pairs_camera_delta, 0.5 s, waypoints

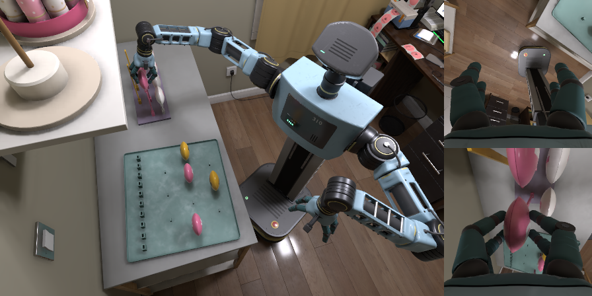R -350 -310 1198, -28 56 78, 92 -9 39, 32, tips 19 -24 131, 19 24 131, -19 25 131, -19 -25 131. L 282 226 852, -3 51 86, -70 -63 35, 112, tips 19 66 131, 19 -66 131, -19 -66 131, -19 66 131. Base. Camera 1157, 3 -52 -86

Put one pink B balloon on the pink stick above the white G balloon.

R: position x=+0 y=+5 z=+12 grip=-15 thumb thumb_x=+0 thumb_y=+7 thumb_z=-2 index index_x=+0 index_y=-13 index_z=-4 middle middle_x=+1 middle_y=-14 middle_z=-4 ring ring_x=+1 ring_y=+12 ring_z=-2 | L: position x=+0 y=+0 z=+0 | base forward=+0 left=+0 turn_left=+0.0
